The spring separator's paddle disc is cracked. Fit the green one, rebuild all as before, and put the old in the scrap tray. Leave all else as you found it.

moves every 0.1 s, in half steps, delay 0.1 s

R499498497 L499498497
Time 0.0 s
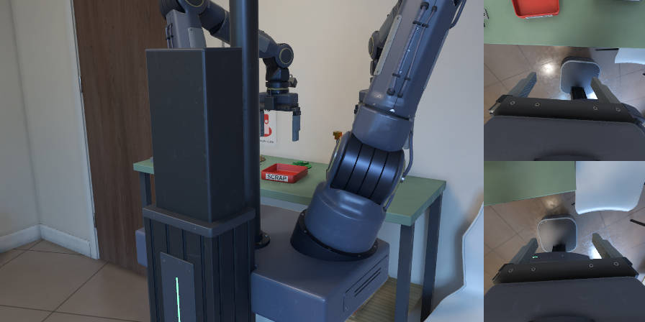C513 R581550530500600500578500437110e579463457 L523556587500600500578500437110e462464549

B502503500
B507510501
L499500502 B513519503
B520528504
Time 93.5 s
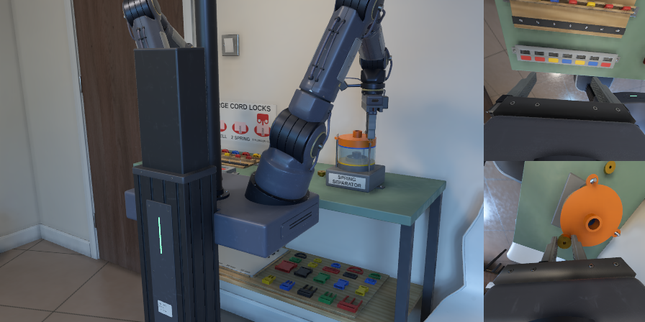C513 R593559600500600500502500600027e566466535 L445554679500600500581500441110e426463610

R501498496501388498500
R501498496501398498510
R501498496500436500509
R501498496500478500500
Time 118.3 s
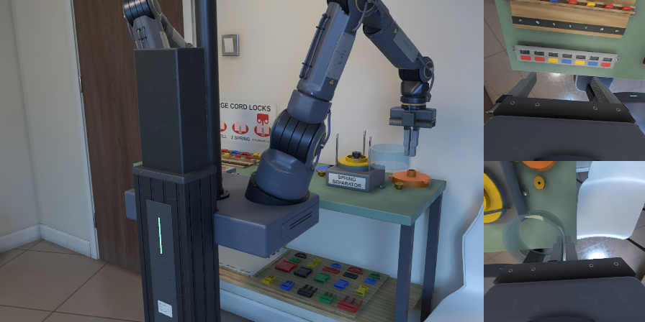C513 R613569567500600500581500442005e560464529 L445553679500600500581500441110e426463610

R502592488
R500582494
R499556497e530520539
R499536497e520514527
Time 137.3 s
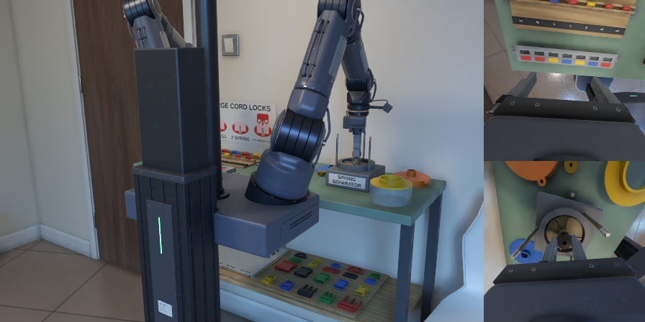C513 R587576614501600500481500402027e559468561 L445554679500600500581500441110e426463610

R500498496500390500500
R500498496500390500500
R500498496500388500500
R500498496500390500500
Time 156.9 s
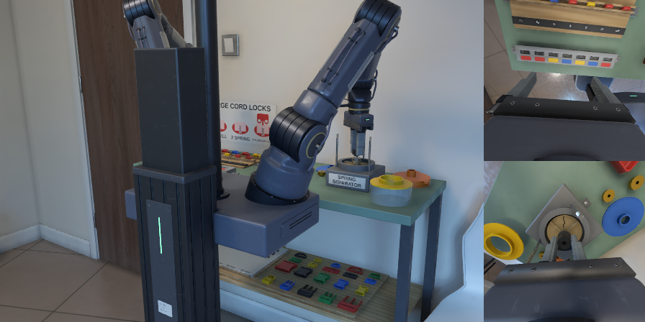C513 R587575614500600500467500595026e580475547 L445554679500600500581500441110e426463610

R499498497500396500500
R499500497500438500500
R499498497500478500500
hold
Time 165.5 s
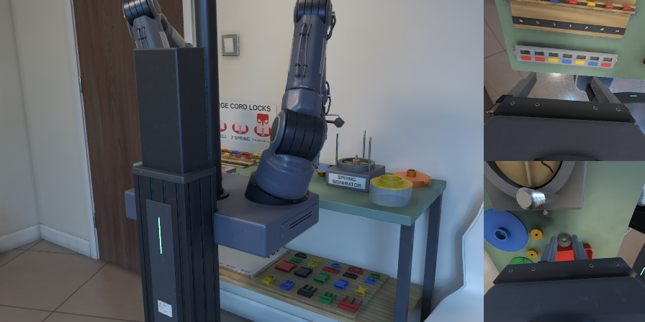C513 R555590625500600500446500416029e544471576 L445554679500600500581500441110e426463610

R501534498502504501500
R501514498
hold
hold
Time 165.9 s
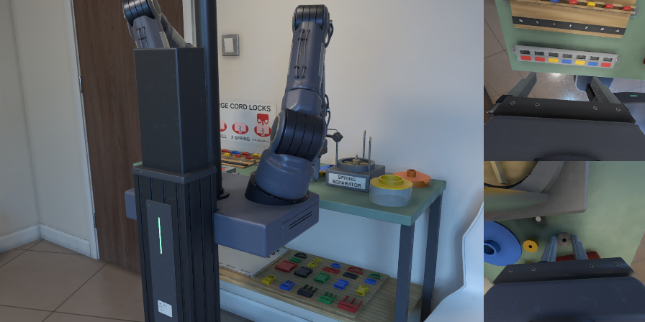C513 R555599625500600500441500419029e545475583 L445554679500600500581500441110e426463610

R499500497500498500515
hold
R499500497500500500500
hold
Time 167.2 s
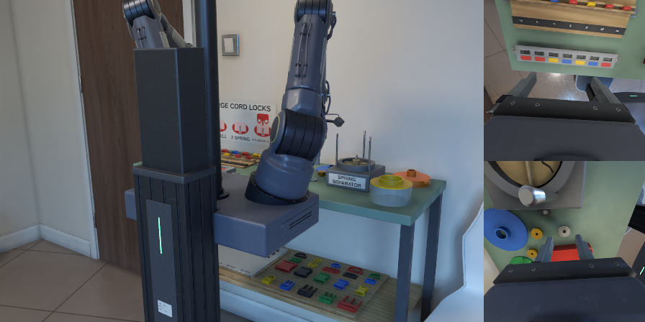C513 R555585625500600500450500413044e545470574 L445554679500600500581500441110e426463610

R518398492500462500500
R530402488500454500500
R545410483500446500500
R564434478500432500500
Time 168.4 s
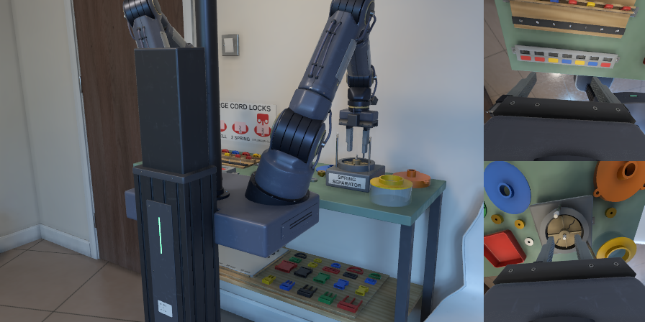C513 R588575615500600500579500439040e565469555 L445554679500600500581500441110e426463610

R499532497501498498472
R499514497
hold
R500500500
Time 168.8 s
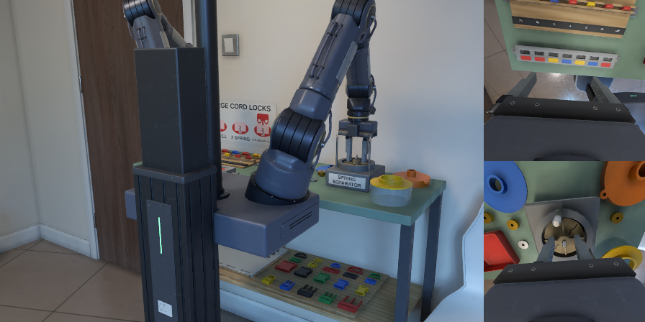C513 R587581615500600500581500442025e567471559 L445554679500600500581500441110e426463610

hold
hold
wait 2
R499472497
R499442497
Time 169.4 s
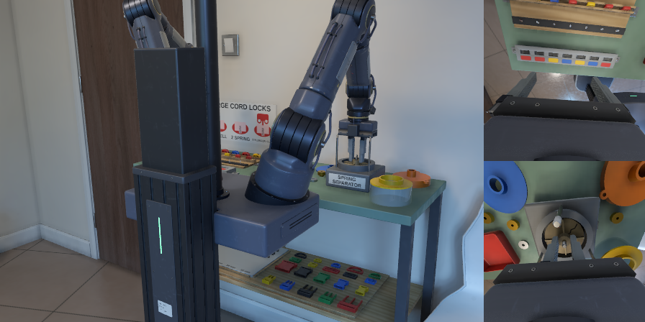C513 R588581615500600500581500441023e567471559 L445554679500600500581500441110e426463610

R499424497
R499418497
R501418498
R501416498
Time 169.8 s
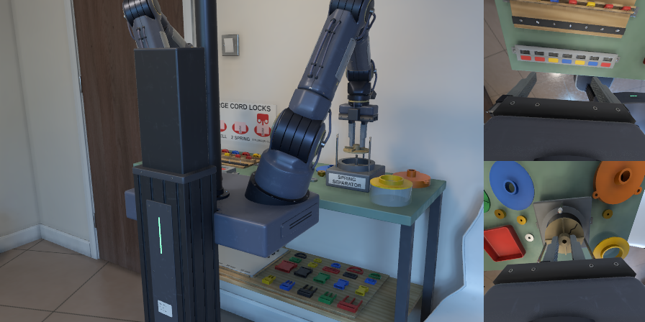C513 R587567615501600500581500442023e564467551 L445554679500600500581500441110e426463610

R499424497
R490434503
R452458520
R409484535
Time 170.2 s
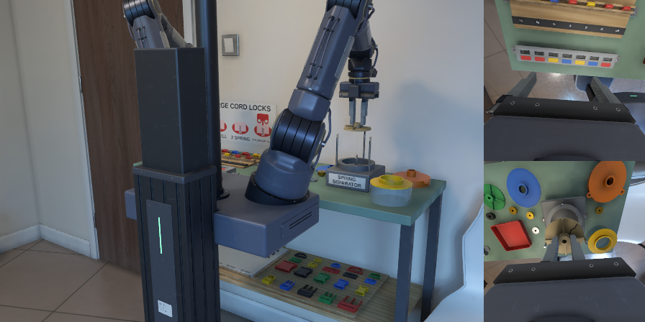C513 R587550615500600500581500441023e561465545 L445554679500600500581500441110e426463610

R394508540
R399524538
R407534535
R410542534
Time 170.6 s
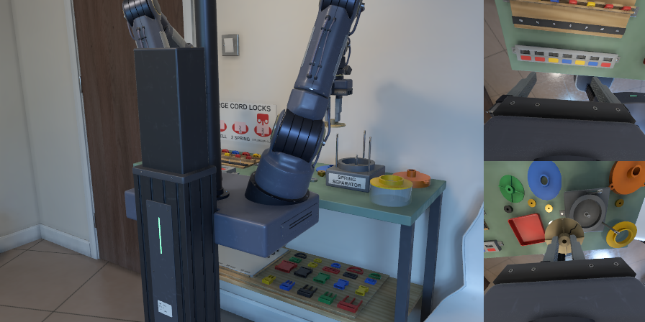C513 R564551625501600500581499441023e556464553 L445554679500600500581500441110e426463610

R415548531
R417554532
R422562530
R428570526
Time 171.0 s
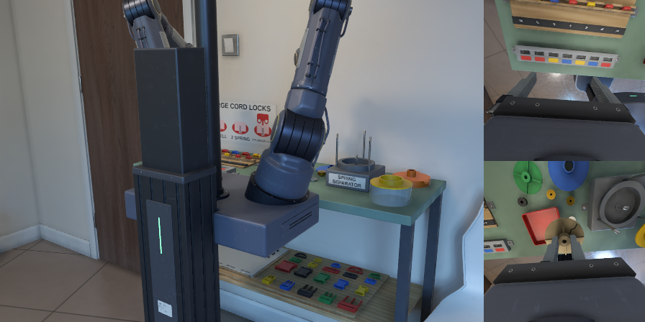C513 R547561631501600500581499441023e552466562 L445554679500600500581500441110e426463610

R440578522
R457580518
R475570510
R490548503
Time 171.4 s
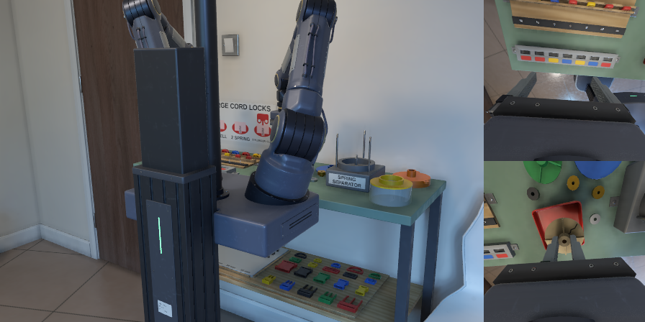C513 R534578637501600500581499441023e546472576 L445554679500600500581500441110e426463610

R497526497
hold
hold
hold
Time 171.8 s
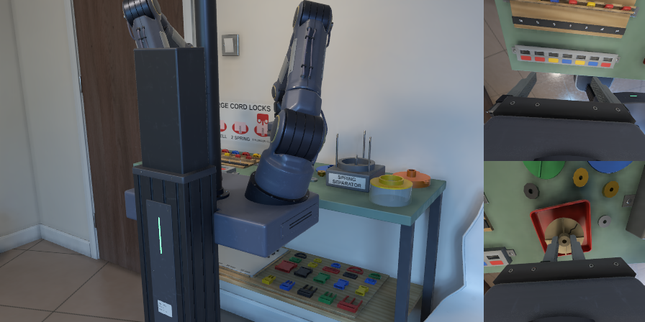C513 R532585637501600500581500441023e545474580 L445554679500600500581500441110e426463610

hold
R501514498
R501532498
R501536498
R501530498
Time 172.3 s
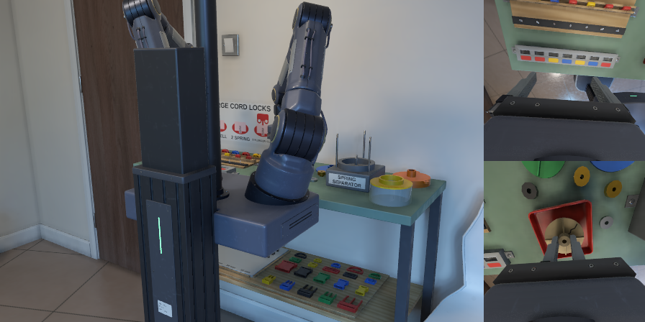C513 R532589637501600500581499442023e545475582 L445554679500600500581500441110e426463610

R501524498
R501520498
hold
R501502498
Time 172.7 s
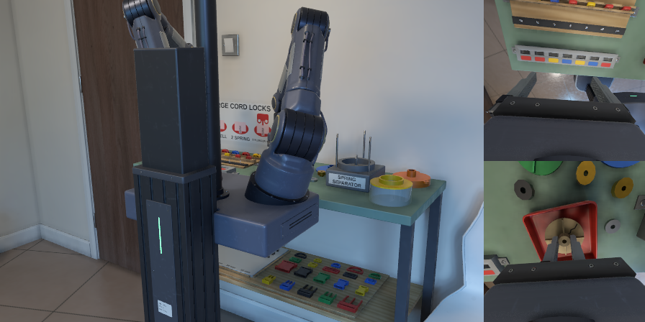C513 R532595637501600500581500442023e544478586 L445554679500600500581500441110e426463610

hold
hold
R501500496500500500517
hold
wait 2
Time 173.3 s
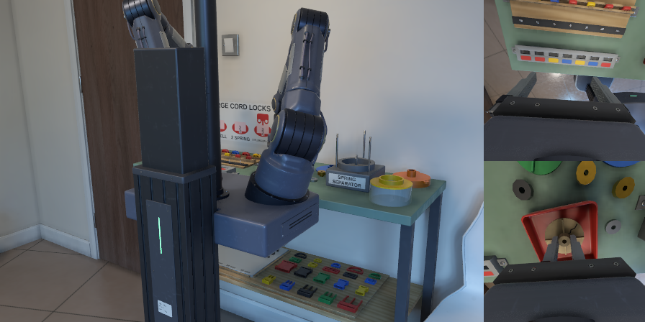C513 R532595637501600500581499442029e545478586 L445554679500600500581500441110e426463610

hold
hold
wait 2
R499472497
R501446503
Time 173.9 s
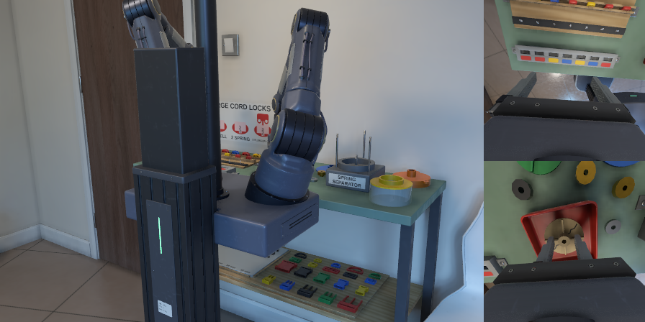C513 R533595637501600500581499442040e545478586 L445554679500600500581500441110e426463610

R514436525
R525440551
R535460569499500502500
R543478583
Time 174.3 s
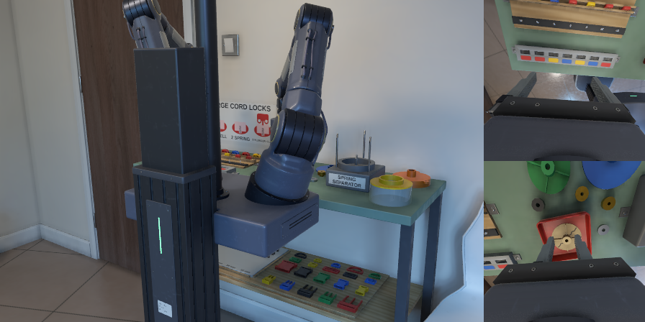C513 R536582645500600500581500442040e546476583 L445554679500600500581500441110e426463610

R548494587
R544508586
R540528578
R534542567
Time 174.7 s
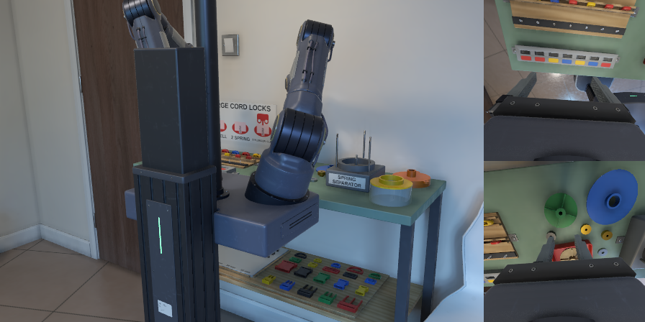C513 R546582664500600499581500442040e549486593 L445554679500600500581500441110e426463610

R522542538
R509536514
R502518501
R501506498
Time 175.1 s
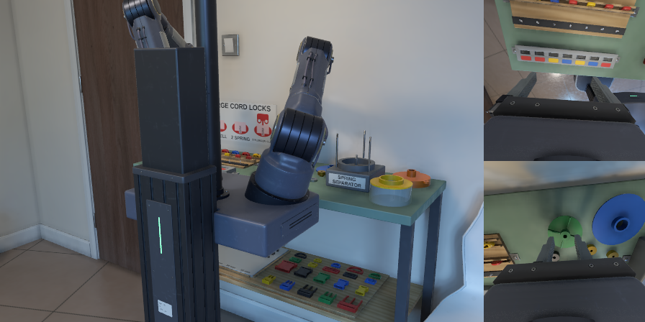C513 R550591672500600499581500442040e550497601 L445554679500600500581500441110e426463610

hold
R501498498
hold
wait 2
R500510496
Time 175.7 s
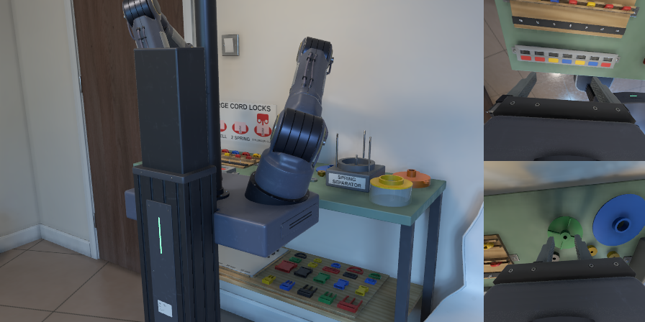C513 R550591672500600500581500442040e550497602 L445554679500600500581500441110e426463610

R500520494
R502524494
R501520496
R501512498
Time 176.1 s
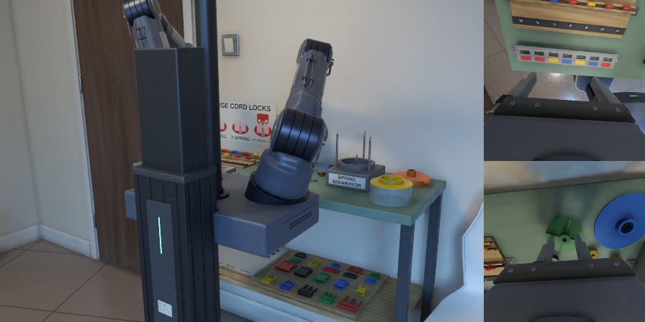C513 R550595671500600500581500442040e551499602 L445554679500600500581500441110e426463610

hold
hold
R499498497502500501472
hold
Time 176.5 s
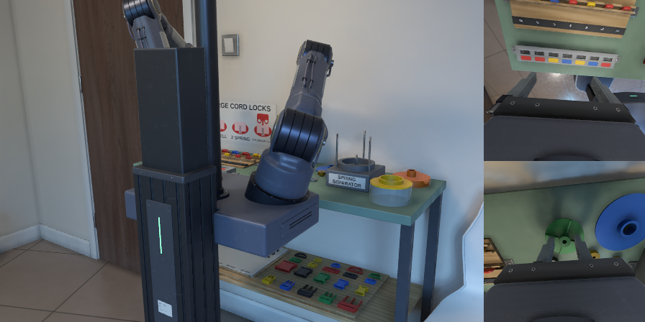C513 R550596672500600500581500442040e551499603 L445554679500600500581500441110e426463610

hold
R501498498
hold
hold
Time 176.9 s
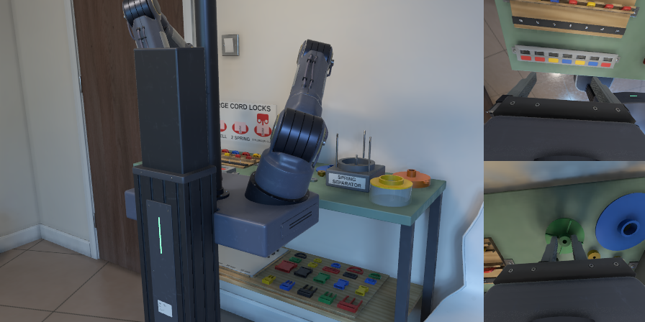C513 R550596672500600500581501442022e551499603 L445554679500600500581500441110e426463610

hold
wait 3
R501468498
R503436493
R518414470
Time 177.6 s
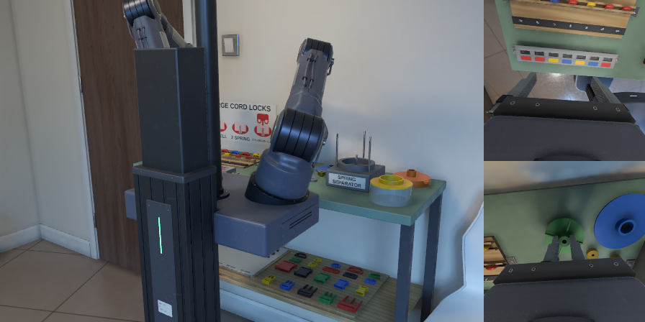C513 R550592672500600500581501442022e551498602 L445554679500600500581500441110e426463610

R534412447498500499500
R542412437
R542418435
R543422433
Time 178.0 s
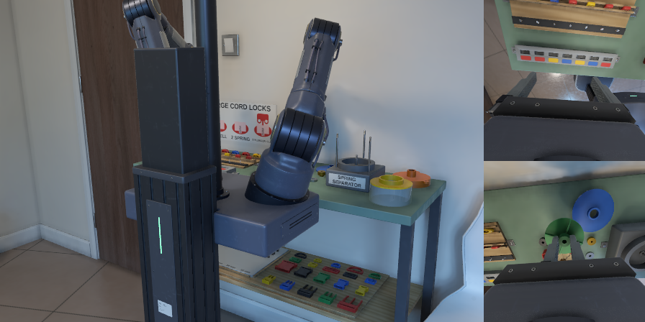C513 R557573661500600500581500442022e554485590 L445554679500600500581500441110e426463610

R544426431
R547430428
R549434425
R549442423
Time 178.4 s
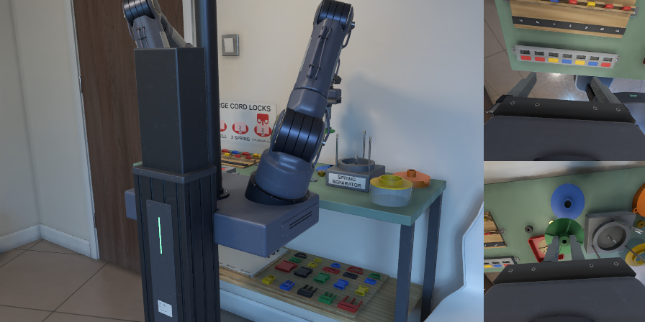C513 R568556644500600500581500442022e559472570 L445554679500600500581500441110e426463610

R553450418
R557468415
R557484413
R553520420
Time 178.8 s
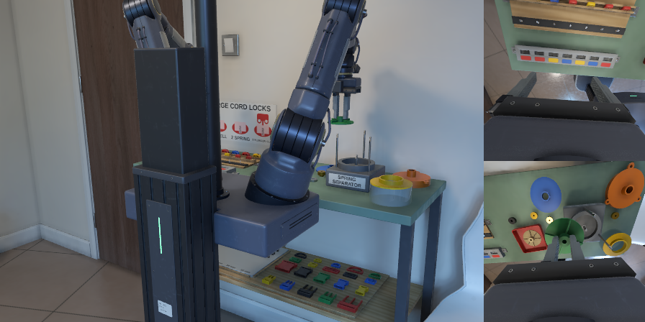C513 R579549628500600500581500442022e561467557 L445554679500600500581500441110e426463610

R546556432
R530580456
R515588473
R504572489
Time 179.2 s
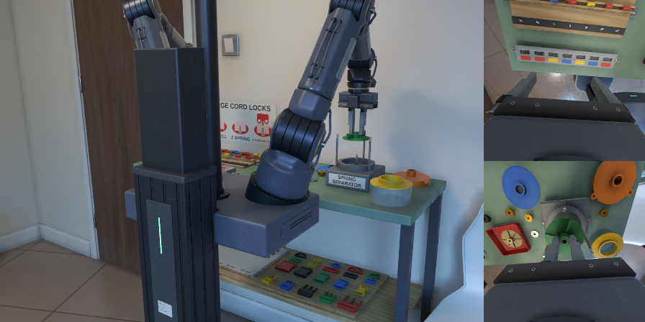C513 R587562616500600500581500441022e564467550 L445554679500600500581500441110e426463610

R502548494
R499522497
R499504497
hold
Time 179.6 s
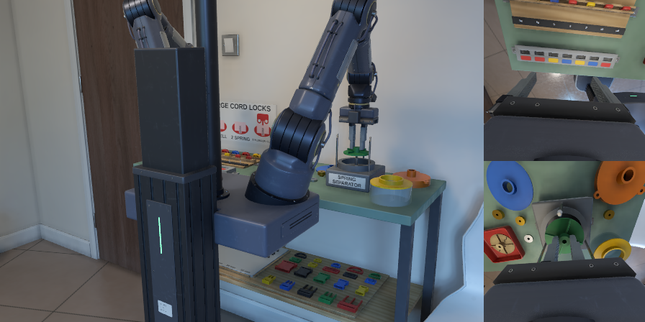C513 R588571615500600500581500442022e566469553 L445554679500600500581500441110e426463610

hold
hold
R500502500
R500506500
R499508497
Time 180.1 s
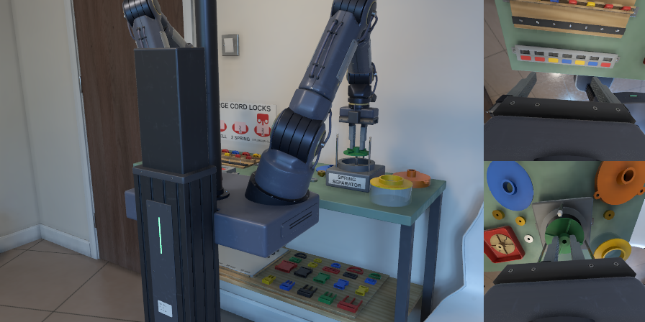C513 R588571615500600500581500442022e566469553 L445554679500600500581500441110e426463610

R499510497
R499510497
R501498498
hold
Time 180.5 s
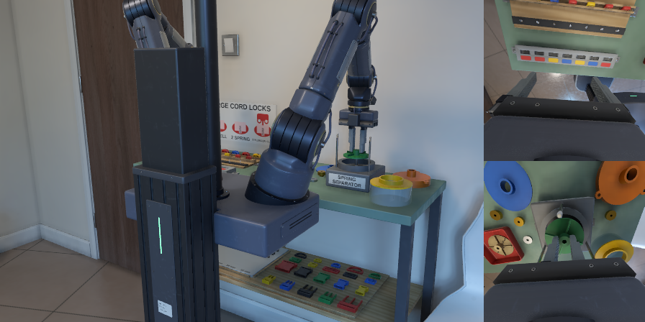C513 R588573615500600500581500442022e567469555 L445554679500600500581500441110e426463610

hold
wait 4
R500496500
hold
R500500500
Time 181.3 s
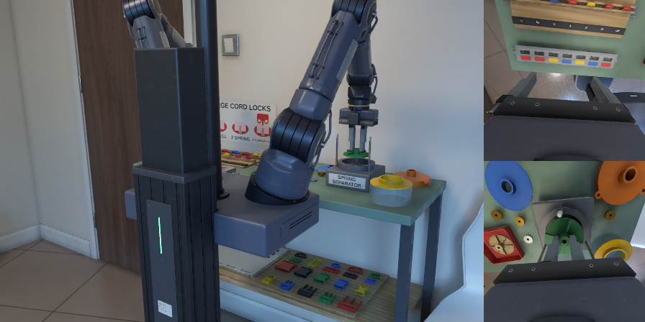C513 R588572615500600500581500442022e567469554 L445554679500600500581500441110e426463610

R499506497
R499510497
R499498497
hold
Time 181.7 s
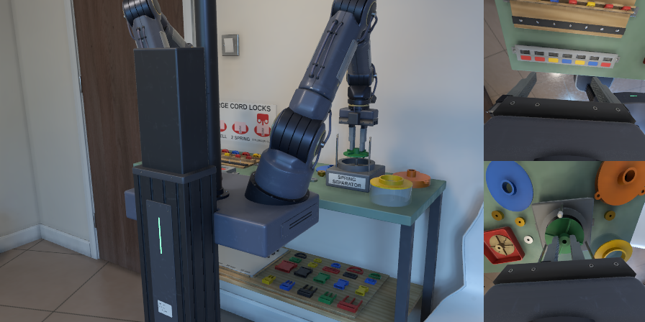C513 R588572615500600500581500442022e567469554 L445554679500600500581500441110e426463610

hold
hold
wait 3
R500498496
hold
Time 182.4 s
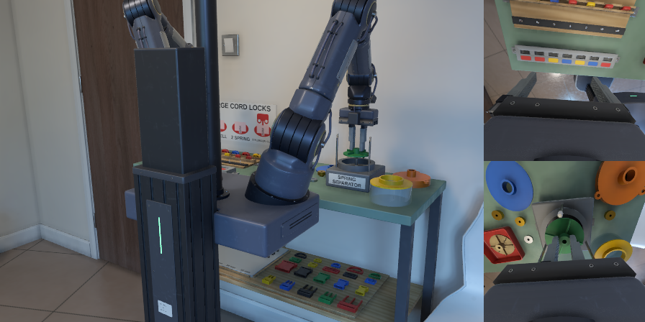C513 R588572615500600500581500442022e566469554 L445554679500600500581500441110e426463610

R499502497
R501508498
R501510498
R499510497
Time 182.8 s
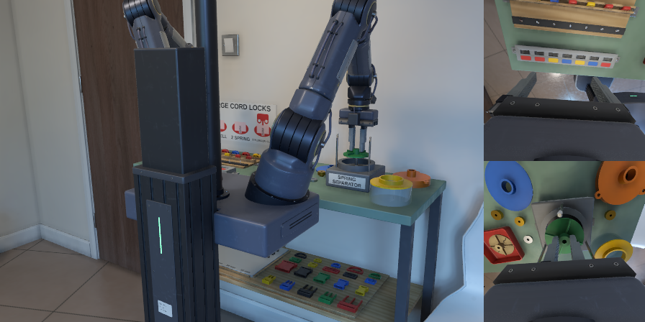C513 R588573615500600500581500442022e567469554 L445554679500600500581500441110e426463610

R499510497
R501508498
R501508498
R500508500
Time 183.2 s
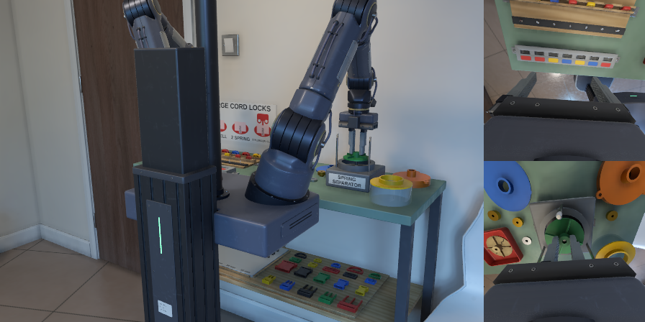C513 R588575615500600500581500442022e567470555 L445554679500600500581500441110e426463610

R501510498
R501510498
R500510500
R500508500
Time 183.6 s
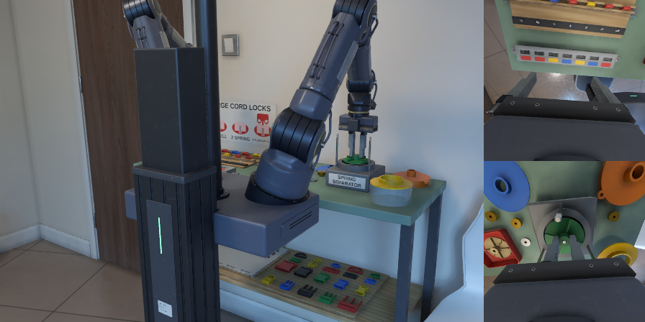C513 R588578615500600500581500442022e568470557 L445554679500600500581500441110e426463610

R500508500
R501510498
R501510498
R500508500
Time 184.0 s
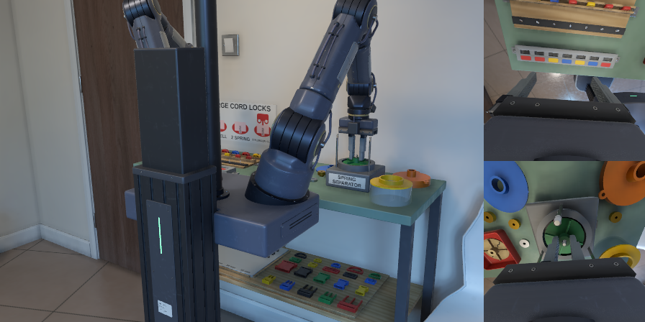C513 R588580615500600500581500442022e568471558 L445554679500600500581500441110e426463610

R500508500
R500508500
R501498498
hold
